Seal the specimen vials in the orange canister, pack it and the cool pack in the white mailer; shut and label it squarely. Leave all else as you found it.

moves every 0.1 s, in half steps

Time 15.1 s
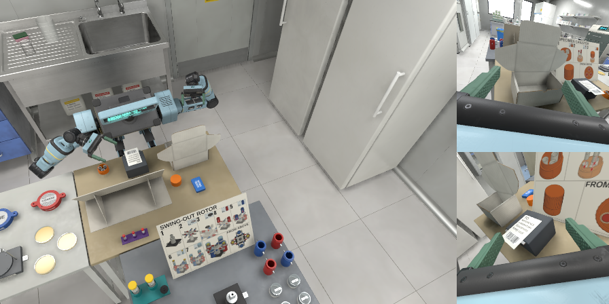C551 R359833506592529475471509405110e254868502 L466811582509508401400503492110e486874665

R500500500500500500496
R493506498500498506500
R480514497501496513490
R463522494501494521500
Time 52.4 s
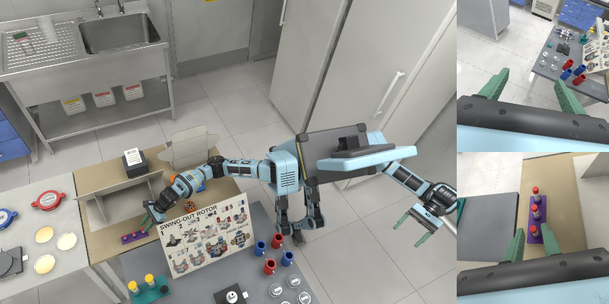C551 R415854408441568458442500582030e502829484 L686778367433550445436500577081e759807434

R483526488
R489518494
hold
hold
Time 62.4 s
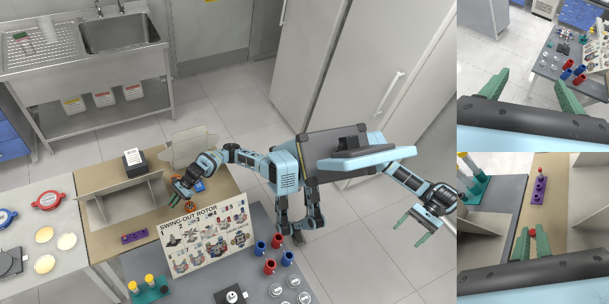C551 R449838431445566449432500573012e523834514 L686778367433550445436500577081e759807434

R585492562501490496500
R585502562500490497500
R581518561499488501500e597528543
R575530555497488503500e604536533
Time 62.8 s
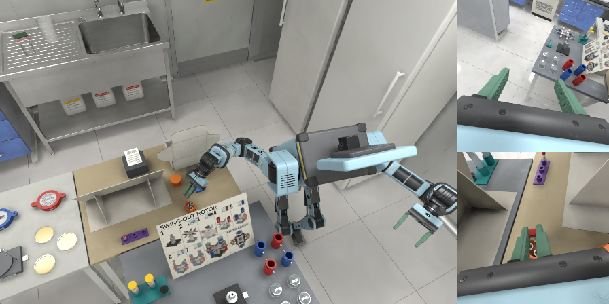C551 R466838445449566446427499568012e541837525 L686778367433550445436500577081e759807434

R563534545496490501500e596534521
R545530532496492501500
R524520516
hold
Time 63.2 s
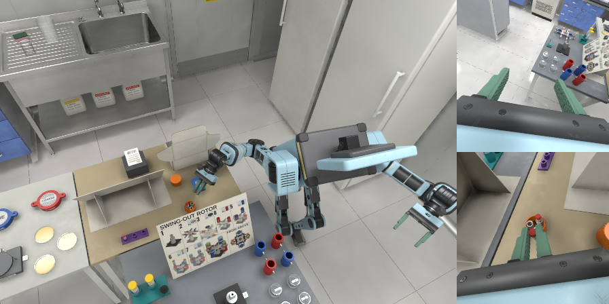C551 R476844452451564441423500564012e557842529 L686778367433550445436500577081e759807434

R501502501
hold
R497500497
R486500477
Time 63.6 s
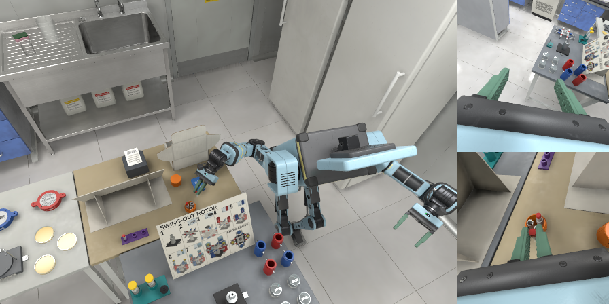C551 R476844452451564441423500564012e557842529 L686778367433550445436500577081e759807434

R477502456
R470506443
R470512443
R479526461
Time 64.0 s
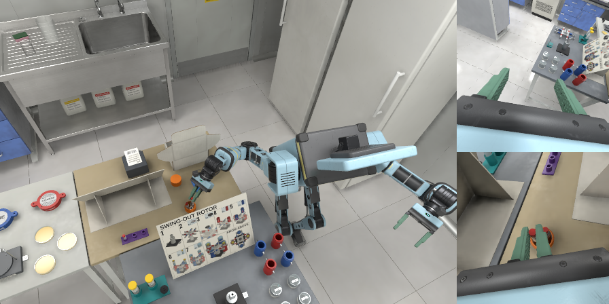C551 R471846441451565441423500564012e546843524 L686778367433550445436500577081e759807434

R492538486
R499536499
R501532501
R500534500
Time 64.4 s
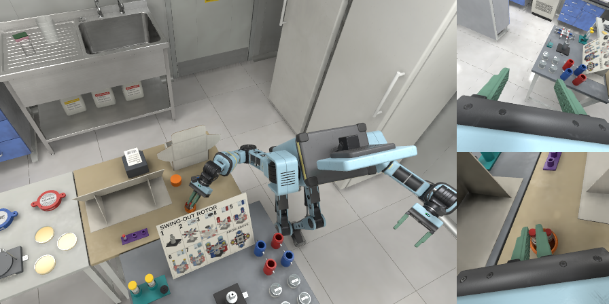C551 R470853439451564441423500564012e547847522 L686778367433550445436500577081e759807434

R500538500
R500524500
hold
R501504501
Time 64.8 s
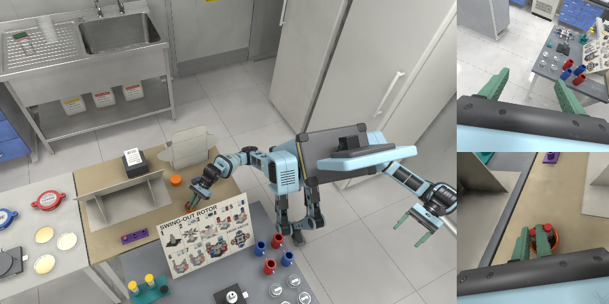C551 R470858439451564441423500564012e549849521 L686778367433550445436500577081e759807434

hold
R500504500501500499510
R500504500501500499505
hold
